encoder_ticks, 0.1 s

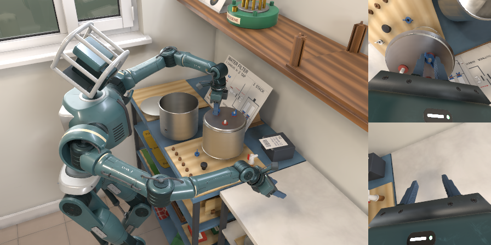R joints 83 28 -86 56 -107 38 15, 754 -182 134, 72 25 -64, 33 -94 0, 60. L joints 107 40 -98 84 -78 95 -148, 522 225 206, 0 0 -100, 20 98 0, 23. Torso joints 381. Base. Camera 452 -1111 1108, -5 81 -59, 100 6 0
2994,2369,1071,2690,835,2485,2215,60,3264,2506,936,2999,1163,3125,359,23,381,0,0,2048

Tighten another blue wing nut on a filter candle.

2994,2369,1071,2690,835,2485,2215,60,3265,2503,935,2999,1161,3127,348,13,381,0,0,2048
